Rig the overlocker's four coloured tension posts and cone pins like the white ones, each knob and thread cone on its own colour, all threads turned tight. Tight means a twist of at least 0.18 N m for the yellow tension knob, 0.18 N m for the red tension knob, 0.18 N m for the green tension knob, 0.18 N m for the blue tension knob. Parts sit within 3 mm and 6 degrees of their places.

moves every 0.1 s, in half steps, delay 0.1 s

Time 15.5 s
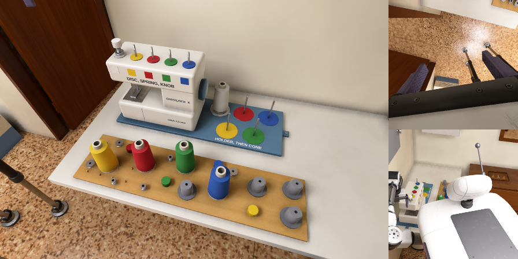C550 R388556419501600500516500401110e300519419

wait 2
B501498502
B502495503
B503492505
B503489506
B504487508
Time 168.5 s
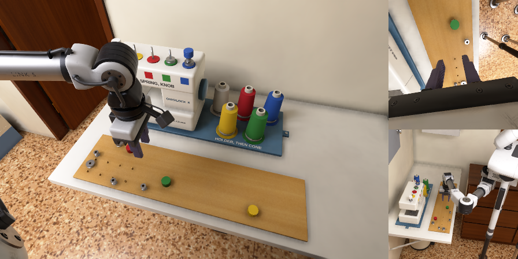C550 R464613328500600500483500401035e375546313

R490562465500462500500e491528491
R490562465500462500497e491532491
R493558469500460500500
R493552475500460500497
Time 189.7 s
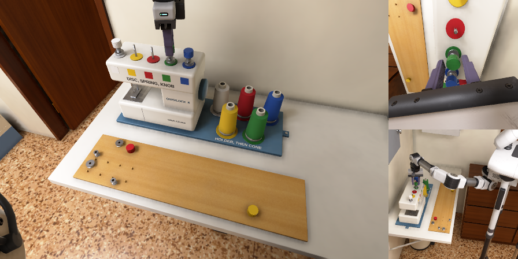C550 R480580388500600500496500600027e409522331

R498500500500500500493
hold
hold
hold
R500498500500500500493
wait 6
R498498500500548500500
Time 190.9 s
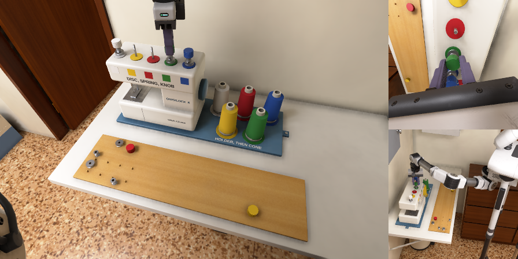C550 R480580388500600500496500600025e409522331

R498498500500596500500e494518505
R498496500498622500500
R498496500500622500500e499518506
R498496500500624500500
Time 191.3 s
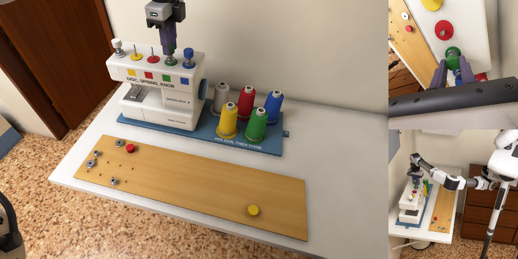C550 R480580388500600500547500588025e408525332

R498496502500624500500e501518506
R500496502500624500500
R500496502500624500500e500514504
R500496502500624500500
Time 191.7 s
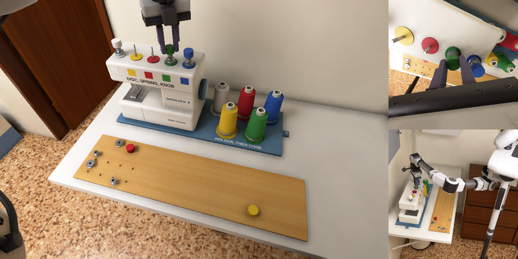C550 R479580387500600500597500523025e408530333

R500496502500624500500e502510504
R500496502500624500500
R500496502502624500500e500514504
R500496502500624498500e498514502
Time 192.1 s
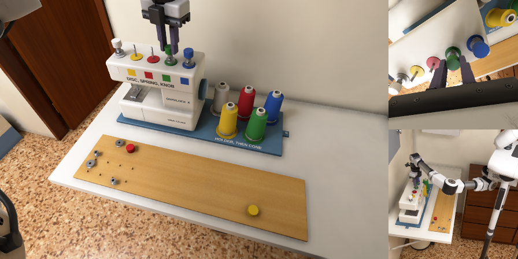C550 R479580387499600499581500441025e408533334

R502496502500624498500
R502496502500624500500e502508502
R502496502502624500500
R502496500500624498500e500508502
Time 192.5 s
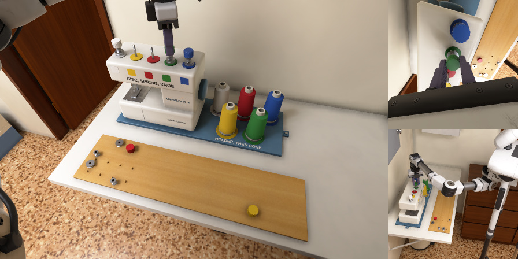C550 R479580388499600499508500400025e408536335

R502496500500624498500
R502496500500624498500e500510502
R502496500500624500500
R502496500500624500500e500506500
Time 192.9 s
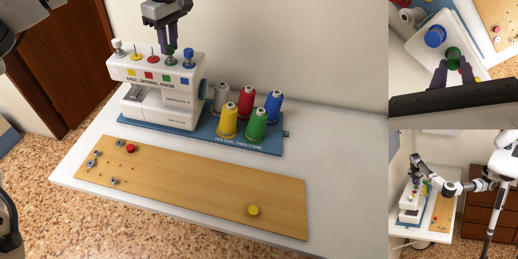C550 R479580388500600500430500429025e408539336

R500496500500624500500e500502500
R500496498500624500500e498482496
R500496498500618500510e498482496
R500496498500578500500
